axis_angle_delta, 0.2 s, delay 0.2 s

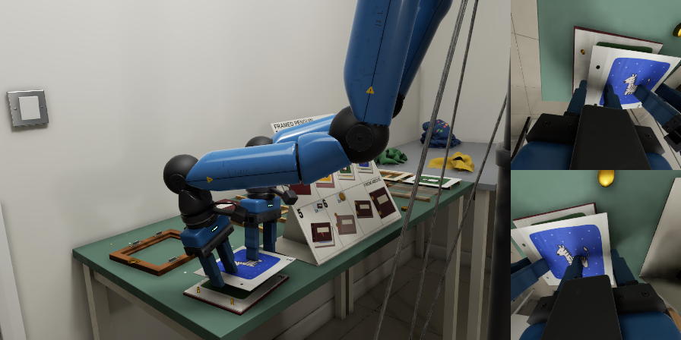R 384 164 52, -4 16 -99, -9 -98 -15, 54. L 397 292 54, -15 -24 -96, -8 -96 25, 34. Base. Camera -78 914 433, 51 -83 -21, -85 -52 -5

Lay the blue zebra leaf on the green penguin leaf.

right position: 1.2 2.2 -1.2; rotation: 0.98 -0.15 0.11 0.7; gripper: 5.3
left position: 1.0 1.6 -1.4; rotation: -0.96 0.21 0.17 0.6; gripper: 3.3
base: 0.0 0.0 0.0
